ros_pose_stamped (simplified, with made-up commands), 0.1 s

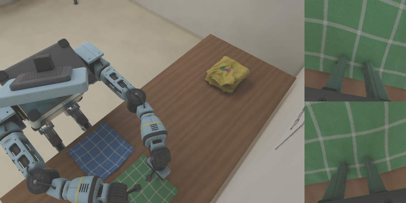R 671 -104 799, 2 5 -100, 100 -8 1, 30. L 689 104 797, -1 -6 -100, -100 8 0, 30. Base. Camera 900 -225 1903, -38 47 -79, 74 67 4
right_pose: {position: {x: 0.6708, y: -0.1041, z: 0.7987}, orientation: {x: -0.736, y: -0.677, z: -0.024, w: 0.015}}
right_gripper: {position: 0.0298}
left_pose: {position: {x: 0.6891, y: 0.1036, z: 0.7971}, orientation: {x: 0.676, y: -0.736, z: 0.019, w: 0.023}}
left_gripper: {position: 0.0302}
base: {forward: 0.0000, left: 0.0000, turn_left: 0.000}

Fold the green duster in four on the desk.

right_pose: {position: {x: 0.6708, y: -0.1041, z: 0.7957}, orientation: {x: -0.736, y: -0.677, z: -0.024, w: 0.015}}
left_pose: {position: {x: 0.6891, y: 0.1036, z: 0.7941}, orientation: {x: 0.676, y: -0.736, z: 0.019, w: 0.023}}
base: {forward: 0.0000, left: 0.0001, turn_left: 0.000}
